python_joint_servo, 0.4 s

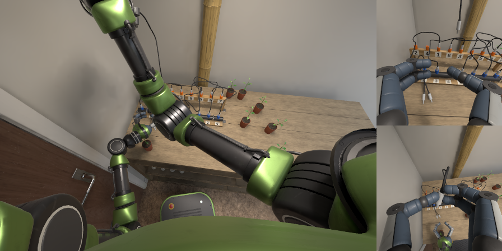R joints -40 63 95 -10 -100 121, 660 118 1477, 72 -27 -64, -31 -95 5, 5, tips 0 -8 128, 12 15 130, -12 11 132. L joints 9 -13 114 77 -67 22, 569 140 1077, 95 -26 -17, -27 -96 0, 27, tips 0 22 129, 12 -22 130, -12 -22 131. Torso joints 720. Base. Camera 101 -7 1709, 50 -7 -86, -13 -99 0
right.servo_j([-0.697, 1.093, 1.662, -0.175, -1.740, 2.107])
right.gripper.move(0.005)
right.move_thumb(0.000, -0.008, 0.128)
right.move_index(0.012, 0.015, 0.130)
right.move_middle(-0.012, 0.011, 0.132)
left.servo_j([0.152, -0.223, 1.989, 1.337, -1.166, 0.380])
left.gripper.move(0.027)
left.move_thumb(0.000, 0.022, 0.129)
left.move_index(0.012, -0.022, 0.130)
left.move_middle(-0.012, -0.022, 0.131)
torso.move(0.720)
base.move(0.000, 0.000, 0.000)

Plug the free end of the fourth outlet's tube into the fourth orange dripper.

right.servo_j([-0.696, 1.093, 1.662, -0.174, -1.740, 2.107])
right.gripper.move(0.000)
right.move_thumb(0.000, -0.004, 0.125)
right.move_index(0.012, 0.013, 0.129)
right.move_middle(-0.012, 0.002, 0.127)
left.servo_j([0.006, -0.140, 2.055, 1.145, -1.122, 0.674])
left.move_thumb(0.000, 0.022, 0.130)
left.move_middle(-0.012, -0.021, 0.131)
base.move(0.000, 0.000, -0.001)
